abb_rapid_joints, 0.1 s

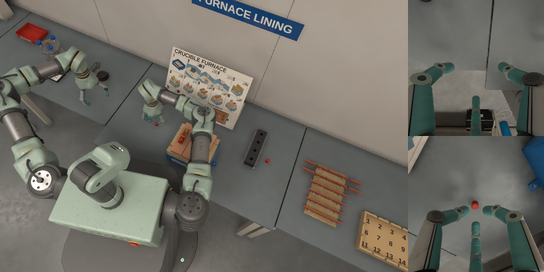R joints 80 0 -94 72 -128 100 41, 513 68 841, -1 0 -100, -100 -2 1, 30, tips 0 -23 146, 20 11 146, -20 11 147. L joints 101 53 -108 91 -113 97 -66, 525 357 941, 0 0 -100, 29 -96 0, 90, tips 0 54 147, 46 -27 147, -46 -27 147. Torso joints 359. Base. Camera -88 -235 1953, 45 4 -89, 19 -98 6
T_ROB_R: MoveAbsJ [80.2,0.3,-94.2,72.2,-128.3,99.6,41.0], vmax, fine, tool0;
T_ROB_R: g_MoveTo 30.5;
T_ROB_R: Set_thumb [0.0,-23.3,146.0];
T_ROB_R: Set_index [20.1,11.5,146.1];
T_ROB_R: Set_middle [-20.3,11.3,146.5];
T_ROB_L: MoveAbsJ [101.5,53.2,-108.4,90.9,-112.9,96.7,-66.5], vmax, fine, tool0;
T_ROB_L: g_MoveTo 90.3;
T_ROB_L: Set_thumb [0.0,53.6,146.9];
T_ROB_L: Set_index [45.6,-26.8,146.8];
T_ROB_L: Set_middle [-45.8,-26.5,146.6];
Set_torso [358.8];
Set_base [0.0,0.0,0.0];

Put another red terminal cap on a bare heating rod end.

T_ROB_R: MoveAbsJ [79.8,0.4,-94.2,72.2,-128.6,99.1,41.5], vmax, fine, tool0;
T_ROB_R: g_MoveTo 30.3;
T_ROB_R: Set_thumb [0.0,-23.4,146.0];
T_ROB_R: Set_index [19.6,11.2,146.2];
T_ROB_R: Set_middle [-20.8,11.2,146.7];
T_ROB_L: g_MoveTo 90.6;
T_ROB_L: Set_thumb [0.0,54.3,146.9];
T_ROB_L: Set_index [45.7,-26.9,146.7];
T_ROB_L: Set_middle [-45.9,-26.7,146.5];
Set_base [0.0,0.1,0.0];
